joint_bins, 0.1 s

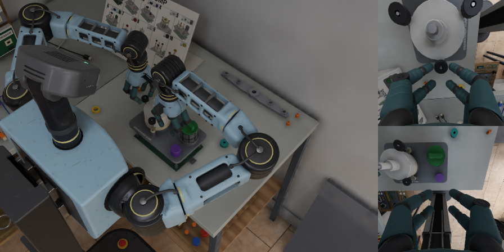R joints 98 27 -80 118 -77 99 2, 342 -36 260, 0 0 -100, -1 -100 0, 29, tips 18 -22 131, 19 23 131, -19 23 131, -19 -23 131. L joints 101 53 -102 119 -86 84 -121, 410 177 168, 0 0 -100, -99 11 0, 27, tips 19 22 131, 19 -22 131, -19 -18 130, -19 18 130. Torso joints 749. Base. Camera -145 -567 1230, 43 41 -81, 68 -73 0

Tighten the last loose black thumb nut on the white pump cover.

128 128 128 128 128 128 128 67 128 128 128 128 128 128 128 128 128 128 128 128 128 128 128 128 128 128 128 66 128 129 128 128 127 128 128 127 128 128 129 128 128 128 128 128
